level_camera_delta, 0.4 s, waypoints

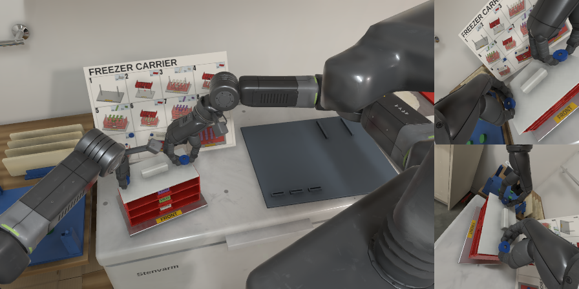R -86 647 620, 0 100 0, -100 0 -9, 19, tips 15 29 125, 24 63 125, 6 64 125, -9 40 61, -21 40 55. L -230 645 550, 0 100 0, 26 0 -97, 19, tips 14 -27 124, 24 -62 126, 6 -61 125, -10 -40 64, -21 -39 58. Base. Camera 782, 0 69 72, 100 0 0

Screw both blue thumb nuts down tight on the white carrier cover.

R499499501500578500485t501520494i498491497m500492497r499500497l500500498 L501500500500577499484t502484495i498512496m500507497r500500496l501499497 B500500500
